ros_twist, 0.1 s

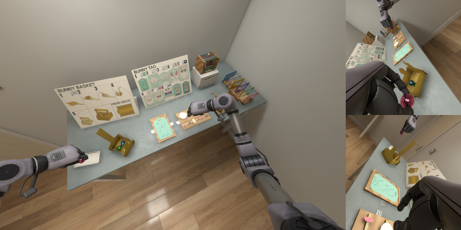R 534 -231 153, 28 12 -95, 17 97 17, 8, tips 15 30 124, 22 62 126, 5 44 74, -11 40 66, -27 38 60. L 426 384 196, 15 9 -98, -31 95 4, 12, tips 15 -27 124, 22 -63 126, 5 -45 64, -12 -42 57, -28 -40 52. Base. Camera 224 -18 785, 47 -13 -87, -27 -96 0

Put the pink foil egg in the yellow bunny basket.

right_twist: {linear: {x: 0.000, y: 0.000, z: 0.000}, angular: {x: 0.00, y: 0.00, z: 0.00}}
right_gripper: {position: 0.008}
right_thumb: {thumb_x: 0.000, thumb_y: 0.000, thumb_z: 0.000}
right_index: {index_x: 0.000, index_y: 0.000, index_z: 0.000}
right_middle: {middle_x: 0.000, middle_y: 0.000, middle_z: 0.000}
right_ring: {ring_x: 0.000, ring_y: 0.000, ring_z: 0.000}
right_little: {little_x: 0.000, little_y: 0.000, little_z: 0.000}
left_twist: {linear: {x: 0.029, y: -0.176, z: -0.034}, angular: {x: -0.08, y: 0.06, z: 0.47}}
left_gripper: {position: 0.000}
left_thumb: {thumb_x: 0.000, thumb_y: 0.000, thumb_z: 0.000}
left_index: {index_x: 0.000, index_y: 0.000, index_z: 0.000}
left_middle: {middle_x: 0.000, middle_y: 0.010, middle_z: 0.014}
left_ring: {ring_x: 0.000, ring_y: 0.000, ring_z: 0.000}
left_little: {little_x: 0.000, little_y: 0.000, little_z: 0.000}
cmd_vel: {linear: {x: 0.000, y: 0.000}, angular: {z: 0.00}}
